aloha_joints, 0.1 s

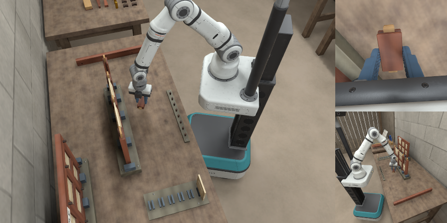R joints -28 36 119 0 26 -59, 466 214 84, 0 0 -100, -100 5 0, 35. Torso joints 551. Base. Camera 177 1111 1334, 9 -56 -82, -99 -16 0
[-0.485, 0.623, 2.070, 0.002, 0.448, -1.035, 0.32, 0.551, 0.000, 0.000, 0.000]

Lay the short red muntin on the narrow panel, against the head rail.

[-0.486, 0.614, 2.077, -0.011, 0.434, -1.031, 0.23, 0.551, 0.000, 0.000, 0.000]
